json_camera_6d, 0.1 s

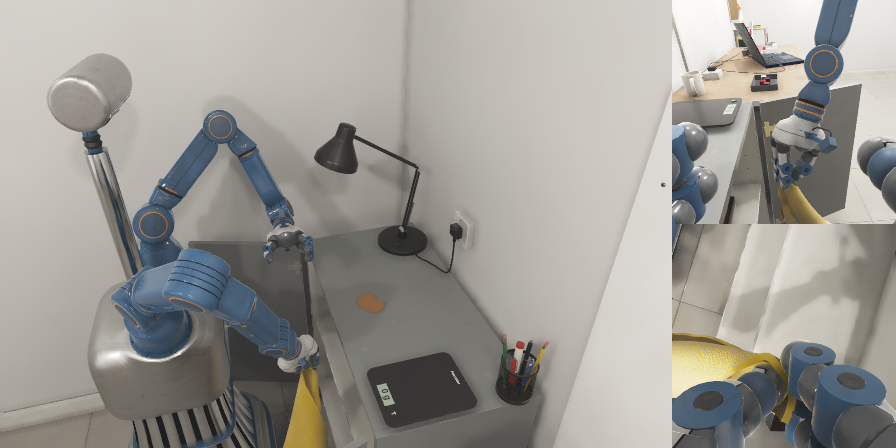R -76 363 1301, 30 48 82, 74 -66 11, 0, tips 0 -9 117, 16 7 119, -15 8 120. L -129 85 1360, 21 58 -79, -98 14 -16, 82, tips 0 53 116, 15 -51 117, -15 -51 117. Camera 1760, -4 -85 -53
{"right": {"position": [-0.076, 0.363, 1.301], "rotation": [-0.598, -0.578, 0.556, 0.743, -0.660, 0.112], "gripper": 0.000, "thumb": [0.000, -0.009, 0.117], "index": [0.016, 0.007, 0.119], "middle": [-0.015, 0.008, 0.120]}, "left": {"position": [-0.129, 0.085, 1.360], "rotation": [-0.020, -0.802, -0.597, -0.977, 0.143, -0.159], "gripper": 0.082, "thumb": [0.000, 0.053, 0.116], "index": [0.015, -0.051, 0.117], "middle": [-0.015, -0.051, 0.117]}}

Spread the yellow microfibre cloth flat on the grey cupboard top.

{"right": {"position": [-0.087, 0.314, 1.292], "rotation": [-0.680, -0.511, 0.526, 0.689, -0.690, 0.221], "gripper": 0.000, "thumb": [0.000, 0.002, 0.109], "index": [0.015, 0.000, 0.116], "middle": [-0.015, 0.000, 0.116]}, "left": {"position": [-0.129, 0.085, 1.360], "rotation": [-0.020, -0.801, -0.598, -0.977, 0.143, -0.160], "gripper": 0.082, "thumb": [0.000, 0.053, 0.116], "index": [0.015, -0.051, 0.117], "middle": [-0.015, -0.051, 0.117]}}
